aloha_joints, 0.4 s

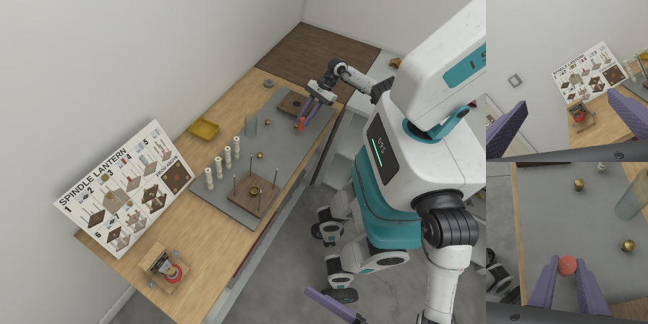R joints -40 36 58 140 -96 93 -32, 275 -367 110, 42 33 -85, 61 -79 -1, 27. L joints -11 35 58 116 108 -75 114, 418 418 315, 83 -55 -7, -53 -75 -40, 128. Torso joints 396. Base. Camera 553 500 1012, -1 -58 -82, -100 0 2
[-0.183, 0.607, 1.007, 2.023, 1.888, -1.311, 1.986, 1.00, -0.699, 0.620, 1.006, 2.444, -1.684, 1.627, -0.556, 0.21, 0.396, 0.000, 0.000, 0.000]

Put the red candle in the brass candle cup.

[-0.184, 0.607, 1.007, 2.022, 1.889, -1.311, 1.985, 1.00, -0.460, 0.829, 0.520, 2.456, -1.939, 1.453, -0.208, 0.12, 0.396, 0.000, 0.000, -0.001]
